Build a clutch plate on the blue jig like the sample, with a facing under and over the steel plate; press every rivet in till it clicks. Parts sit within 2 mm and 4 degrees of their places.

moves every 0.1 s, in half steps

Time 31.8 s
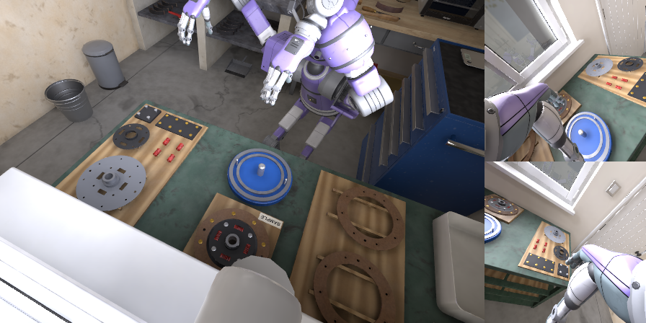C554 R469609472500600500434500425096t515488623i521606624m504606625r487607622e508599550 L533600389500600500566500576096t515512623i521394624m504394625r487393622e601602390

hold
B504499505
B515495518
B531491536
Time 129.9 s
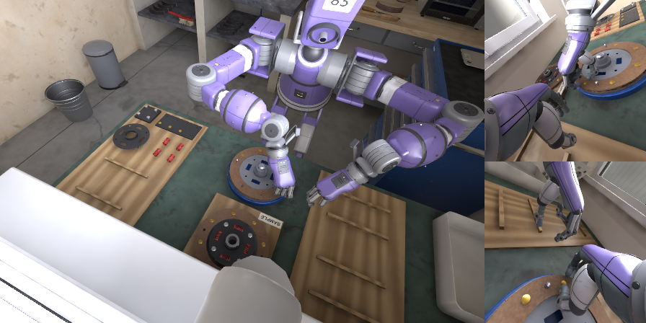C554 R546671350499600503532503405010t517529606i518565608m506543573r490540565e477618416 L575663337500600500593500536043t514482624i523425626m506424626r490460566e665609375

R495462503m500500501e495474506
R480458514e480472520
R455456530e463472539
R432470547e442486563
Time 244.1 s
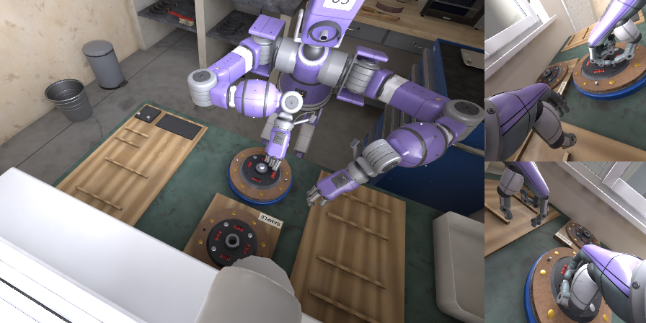C554 R543667371501600501464501407000t518535606i519556608m507544566r490542559e478623415 L575663338500600500593500536043t514482624i523425626m506424626r490460566e665609375

hold
hold
hold
hold
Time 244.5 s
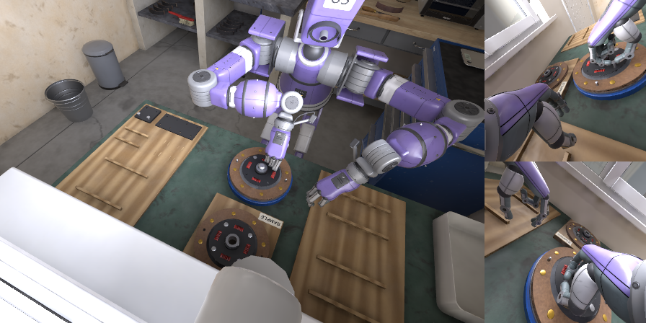C554 R543667371501600502464502407000t518535606i519556608m507544566r490542559e478623415 L575663337500600500593500536043t514482624i523425626m506424626r490460566e665609375

hold
R499496502
R499494502
R499494502502500501500
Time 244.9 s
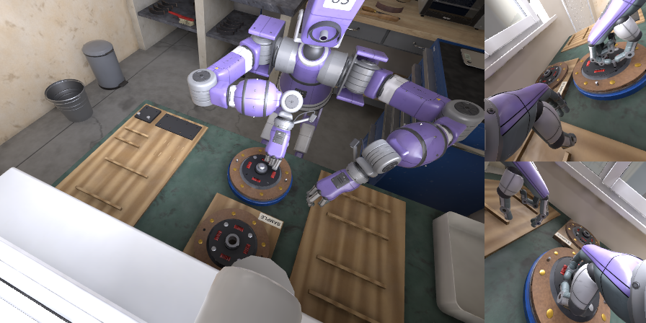C554 R542666372501600502464502407000t518535606i519556608m507544566r490542559e478623415 L575663337500600500593500536043t514482624i523425626m506424626r490460566e665609375

R500496500
hold
hold
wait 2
R499504502
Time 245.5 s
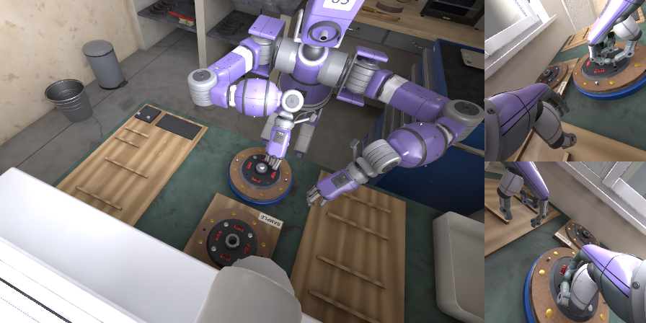C554 R542666372500600502464502407000t518535606i519556608m507544566r490542559e478623415 L575663337500600500593500536043t514482624i523425626m506424626r490460566e665609375

R497508500
R497510500
R500512500
R500514500
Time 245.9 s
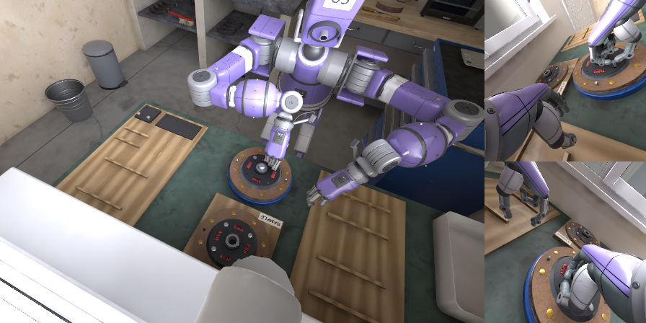C554 R542667372501600502464502407000t518535606i519556608m507544566r490542559e478624415 L575663338500600500593500536043t514482624i523425626m506424626r490460566e665609375

R500500500
hold
hold
hold
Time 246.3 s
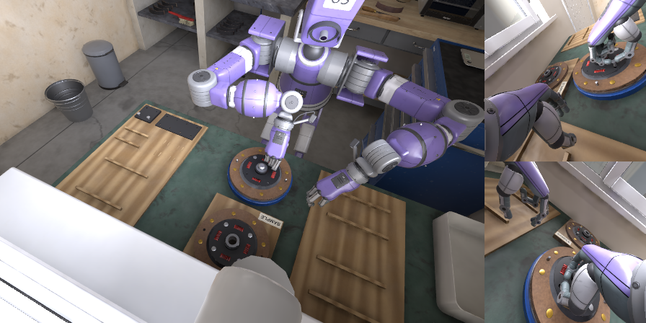C554 R542666372501600502464502407000t518535606i519556608m507544566r490542559e478623415 L575664337500600500593500536043t514482624i523425626m506424626r490460566e665609375

hold
hold
R499498502
R499496502
R500494500
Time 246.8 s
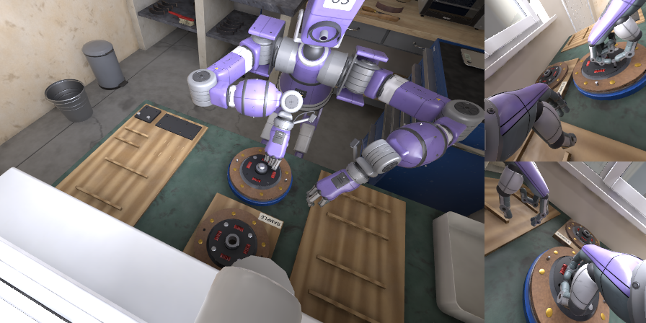C554 R542666372500600502464502407000t518535606i519556609m507544566r490542559e478623415 L575663337500600500593500536043t514482624i523425626m506424626r490460566e665609375

hold
hold
hold
R498500499498500499500
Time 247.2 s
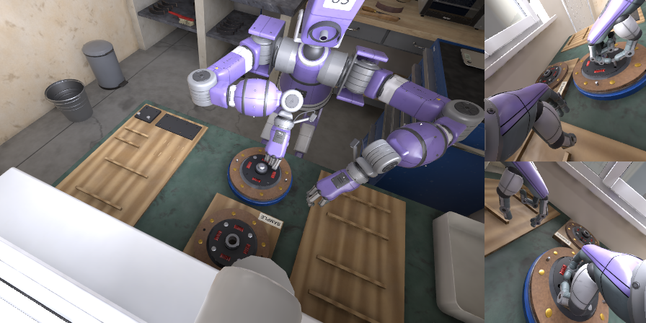C554 R542666372501600502464502407000t518535606i519556609m507544566r490542559e478623415 L575663337500600500593500536043t514482624i523425626m506424626r490460566e665609375

R498504499496500502500
R498508499496500502500
R500510500
R500512500
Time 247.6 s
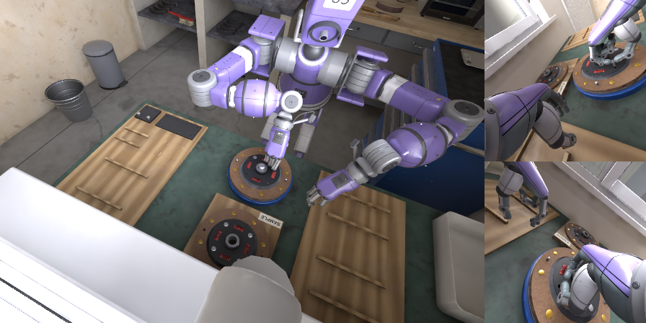C554 R542666371500600500464500407000t518535606i519556608m507544566r490542559e478624415 L575663337500600500593500536043t514482624i523425626m506424626r490460566e665609375

R500516500
R500500500
hold
hold
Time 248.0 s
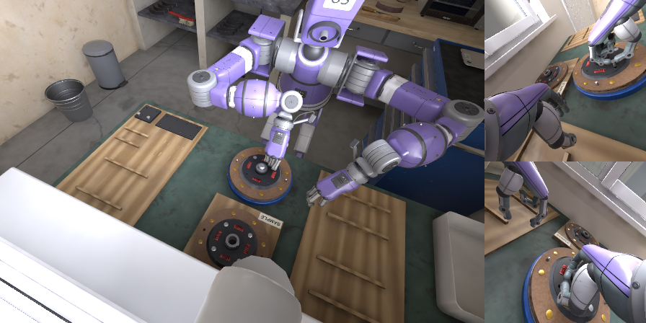C554 R542666371500600500464500407000t518535606i519556608m507544566r490542559e478624415 L575664337500600500593500536043t514482624i523425626m506424626r490460566e665609375

hold
hold
hold
R500498500
R500496500
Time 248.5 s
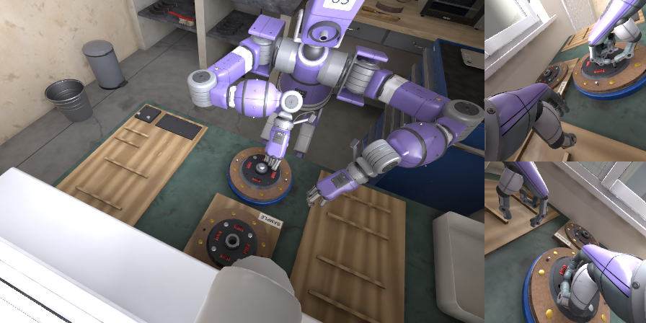C554 R542666372500600500464500407000t518535606i519556608m507544566r490542559e478624415 L575663337500600500593500536043t514482624i523425626m506424626r490460566e665609375

R500496500
R500496500
hold
hold
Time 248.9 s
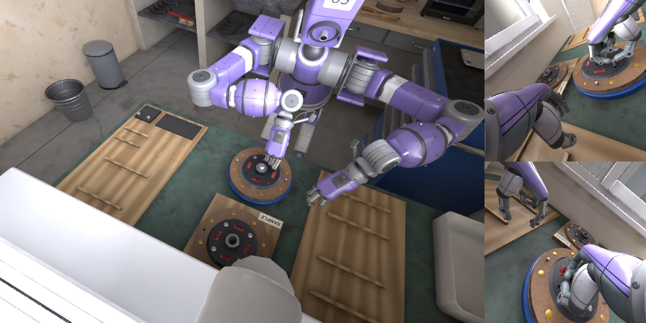C554 R542666371500600500464500407000t518535606i519556608m507544566r490542559e478624415 L575663337500600500593500536043t514482624i523425626m506424626r490460566e665609375

hold
R500502500
R500504500
R500508500
R500510500
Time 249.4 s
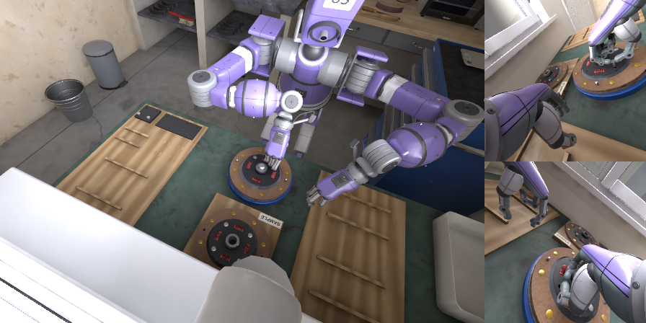C554 R542666371500600500464500407000t518535606i519556608m507544566r490542559e478624415 L575663337500600500593500536043t514482624i523425626m506424626r490460566e665609375

R500512500
R500516500
R499500502
hold
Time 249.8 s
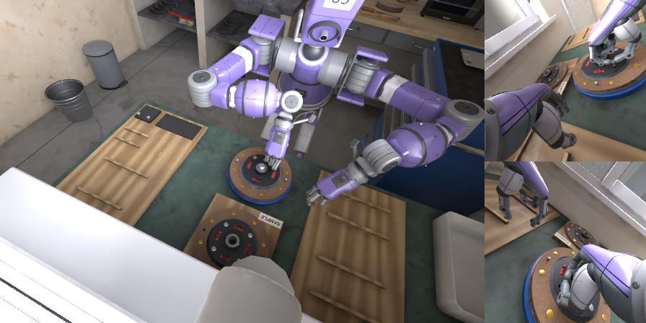C554 R542666372500600500464500407000t518535606i519556608m507544566r490542559e478624415 L575664337500600500593500536043t514482624i523425626m506424626r490460566e665609375

hold
hold
hold
hold
R500498500
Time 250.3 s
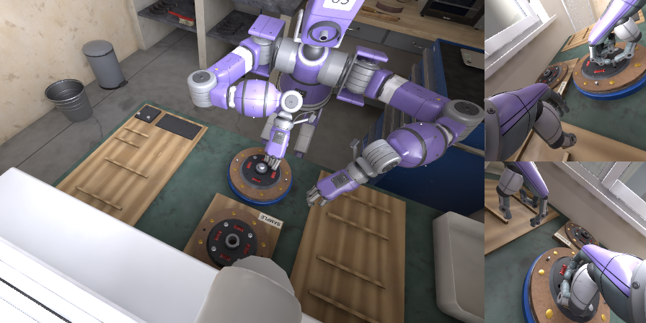C554 R542666372500600500464500407000t518535606i519556608m507544566r490542559e478624415 L575663337500600500593500536043t514482624i523425626m506424626r490460566e665609375

R500496500
hold
R501496498t501503499i500496497
hold
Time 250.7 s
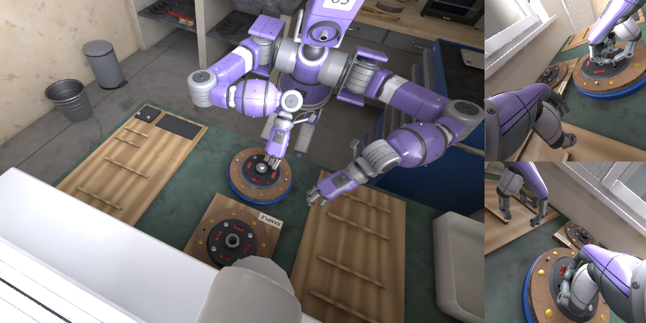C554 R542666372500600500464500407000t518535606i519556608m507544566r490542559e478624415 L575663337500600500593500536043t514482624i523425626m506424626r490460566e665609375

hold
hold
R500502500
R500506503
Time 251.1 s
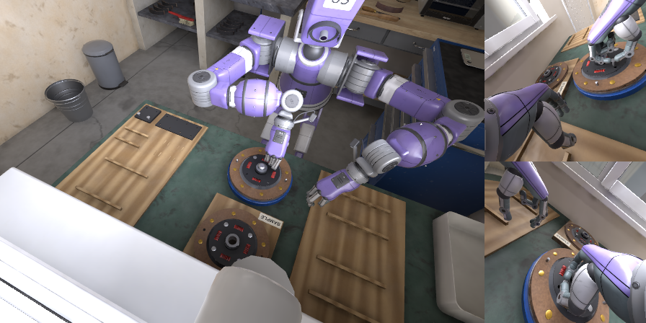C554 R542666371500600500464500407000t519534607i519555607m507544566r490542559e478624415 L575663337500600500593500536043t514482624i523425626m506424626r490460566e665609375

R500508503
R499510502
R500512500
R500516500
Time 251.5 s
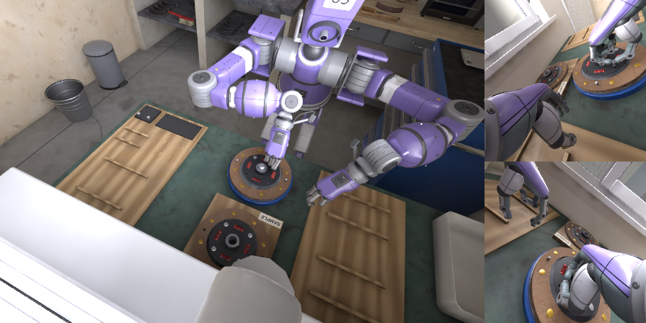C554 R542667372500600500464500407001t519534606i519555607m507544566r490542559e478625415 L575663338500600500593500536043t514482624i523425626m506424626r490460566e665609375

R500500500
R497498500
Ri500498500
hold
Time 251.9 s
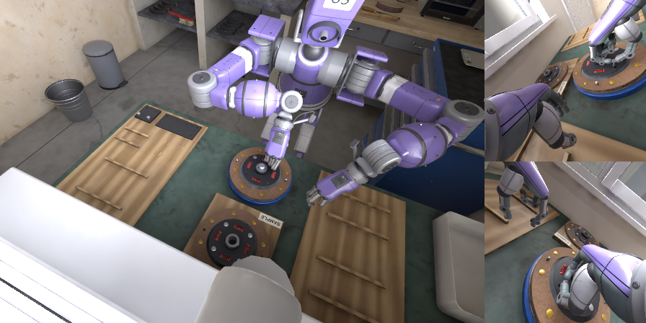C554 R542666372500600500464500407001t519534607i519555607m507544566r490542559e478625415 L575664337500600500593500536043t514482624i523425626m506424626r490460566e665609375

hold
hold
R500498500
R502496501
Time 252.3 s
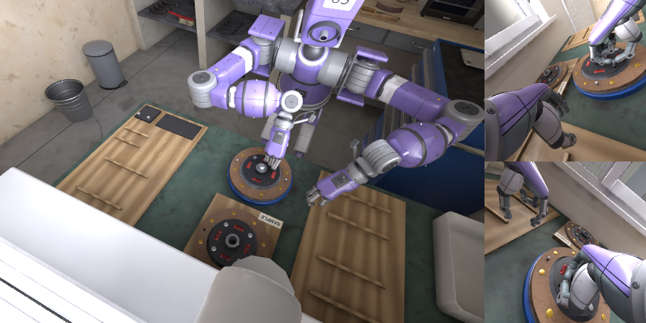C554 R542666372500600500464500407000t519534607i519555607m507544566r490542559e478625415 L575663337500600500593500536043t514482624i523425626m506424626r490460566e665609375

R502496501
R500496500
hold
hold
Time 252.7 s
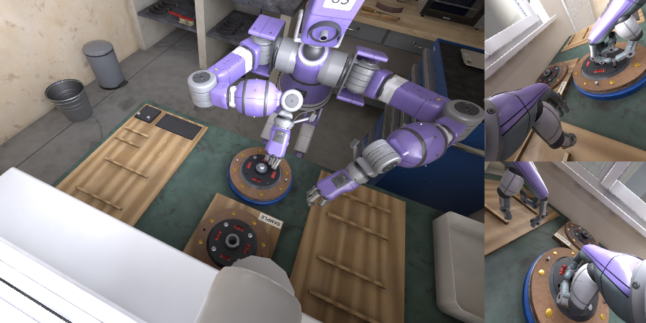C554 R542666372500600500464500407000t519534607i519555608m507544566r490542559e478624415 L575663337500600500593500536043t514482624i523425626m506424626r490460566e665609375

hold
R501500498501500498500t500505498
R504500498505500497500
R504500498508500497500
R504502498510500498500
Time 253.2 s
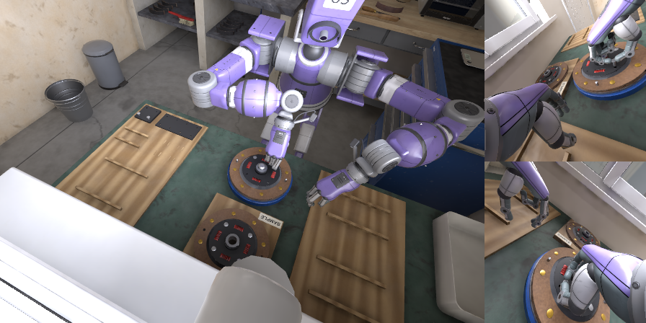C554 R543666372502600503464504407000t518535607i519556608m507544566r490542559e479624415 L575663337500600500593500536043t514482624i523425626m506424626r490460566e665609375

R501504498507500498500
R501508498504500498500
R500510500
R500512500
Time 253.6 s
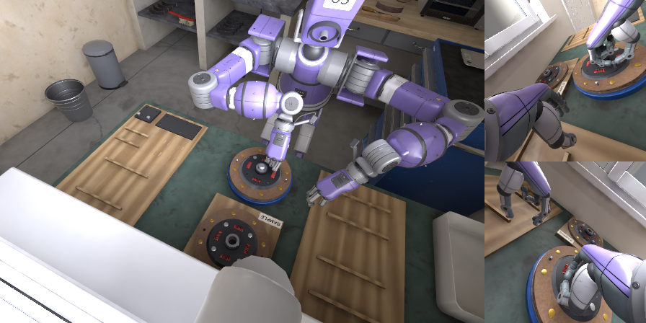C554 R543667372503600507464507407000t518535607i519556608m507544566r490542559e479625414 L575663337500600500593500536043t514482624i523425626m506424626r490460566e665609375

R500512500
R500510497
R500508500
R500508500
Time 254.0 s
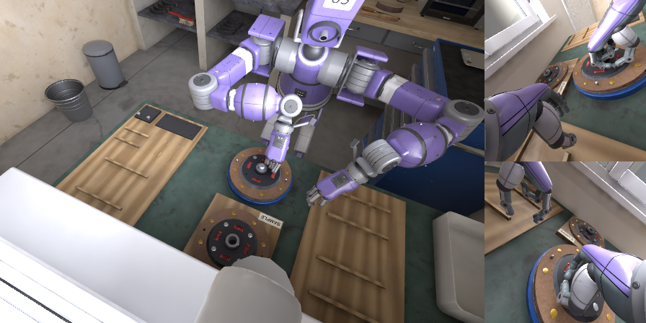C554 R543669371503600507464507407000t518535607i519556608m507544566r490542559e479627415 L575663337500600500593500536043t514482624i523425626m506424626r490460566e665609375

R500506500
R500504500
hold
hold
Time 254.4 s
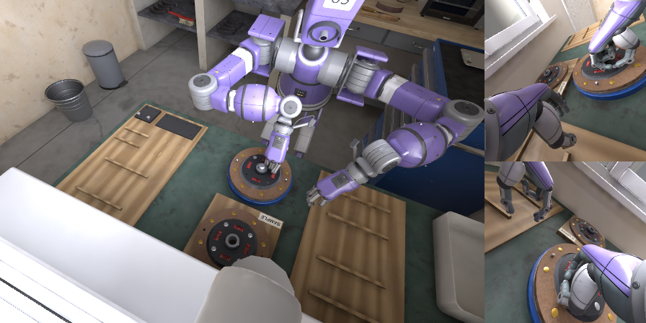C554 R543670372503600507464507407000t518535607i519556608m507544566r490542559e479627415 L575663337500600500593500536043t514482624i523425626m506424626r490460566e665609375

hold
Rt500502499i500498500
Rt500499500i500501500
hold
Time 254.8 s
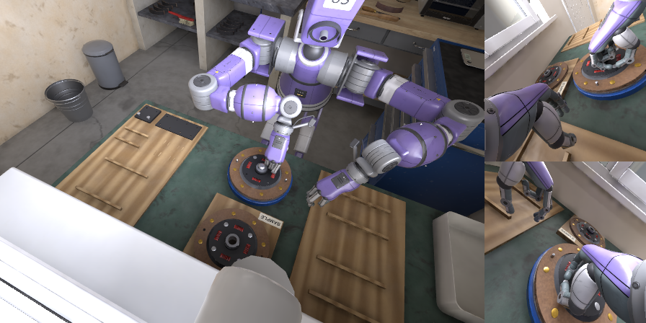C554 R543670371503600507464507407001t518535607i518556608m507544566r490542559e479627415 L575664337500600500593500536043t514482624i523425626m506424626r490460566e665609375

Rt500498500i500502500
Rt500497500i499503500
Rt500495502i499504500
Rt500495501i499506500m500500503r500499503
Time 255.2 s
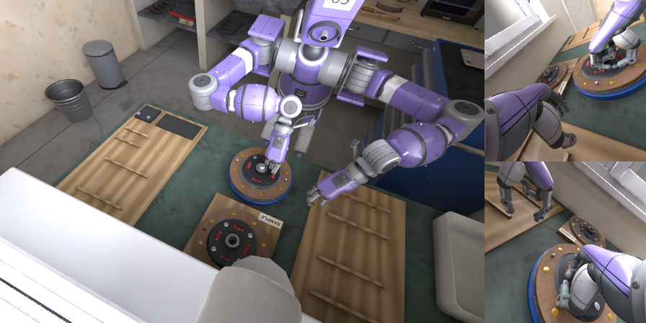C554 R543670372503600507464507407007t518531608i518560608m507544566r490541559e479627415 L575663337500600500593500536043t514482624i523425626m506424626r490460566e665609375

Rt500498500m500500506r500499505
Rt500499499m500500506r500499505
Rm500500504r500500504
R500494500
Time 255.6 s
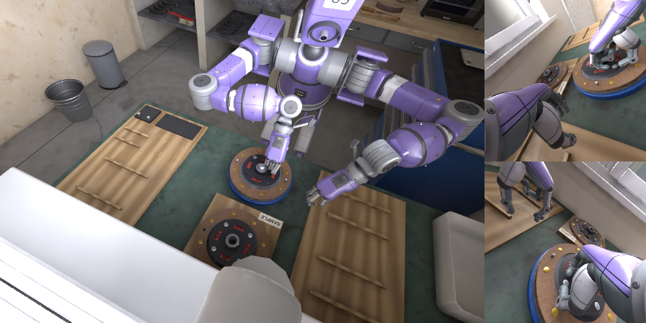C554 R543670372503600507464507407010t518529607i517564608m507543573r490540565e479627415 L575663337500600500593500536043t514482624i523425626m506424626r490460566e665609375

R498486499m500500502r500500502
R494474500
R489464504
R471464515e474474520
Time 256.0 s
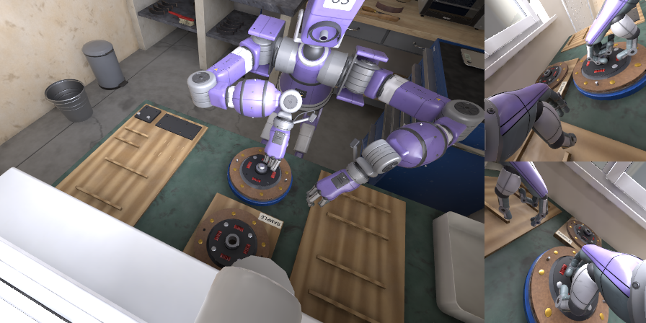C554 R542664372503600507464507407010t518529607i517564608m507543574r490540566e478625415 L575663337500600500593500536043t514482624i523425626m506424626r490460566e665609375

R444468528e449476546
R419478538
R405490544
R397500548
